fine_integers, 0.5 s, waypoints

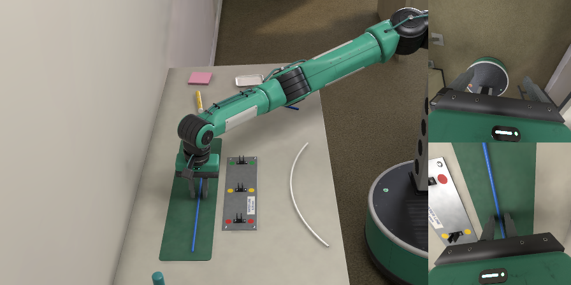R 520 -863 820, -1 -6 -100, 0 -100 6, 22. L 494 -84 933, 0 0 -100, 0 -100 0, 110. Camera 1659 -660 1840, -80 -10 -60, -7 99 -8
52019,-86264,82047,30767,47,-182,2203,49383,-8350,93312,-31394,-19,36,11000

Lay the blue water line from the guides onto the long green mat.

52025,-85833,88911,30733,57,-157,8774,49395,-8317,93311,-31406,-21,19,11000
